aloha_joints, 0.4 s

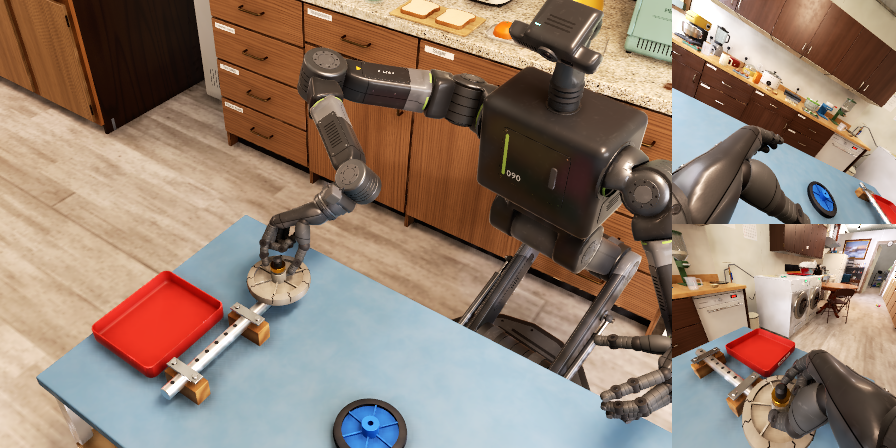R joints 114 43 -111 110 -134 85 -33, 598 -224 962, 55 19 -82, 44 -89 9, 23, tips 15 20 125, 15 74 126, 6 44 74, -10 40 66, -21 39 60. L joints 22 37 37 124 67 -79 62, 467 370 1074, 55 -76 -35, -83 -55 -10, 96, tips 15 12 123, 21 -106 124, 4 -106 125, -13 -107 122, -28 -104 102. Torso joints 221. Base. Camera 1184 543 1899, -52 -54 -66, -72 70 0
[0.388, 0.641, 0.640, 2.158, 1.168, -1.376, 1.075, 1.00, 0.015, 0.012, 0.123, 0.021, -0.106, 0.124, 0.004, -0.106, 0.125, -0.013, -0.107, 0.122, -0.028, -0.104, 0.102, 1.990, 0.744, -1.942, 1.920, -2.346, 1.477, -0.568, 0.24, 0.015, 0.020, 0.125, 0.015, 0.074, 0.126, 0.006, 0.044, 0.074, -0.010, 0.040, 0.066, -0.021, 0.039, 0.060, 0.221, 0.000, 0.000, 0.000]

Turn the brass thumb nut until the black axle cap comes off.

[0.388, 0.641, 0.640, 2.158, 1.168, -1.376, 1.075, 1.00, 0.015, 0.012, 0.123, 0.021, -0.106, 0.124, 0.004, -0.106, 0.125, -0.013, -0.107, 0.122, -0.028, -0.104, 0.102, 1.919, 0.711, -1.918, 1.953, -2.461, 1.609, -0.238, 0.22, 0.015, 0.021, 0.125, 0.015, 0.073, 0.126, 0.006, 0.044, 0.074, -0.010, 0.040, 0.066, -0.021, 0.039, 0.060, 0.221, 0.000, 0.000, 0.000]
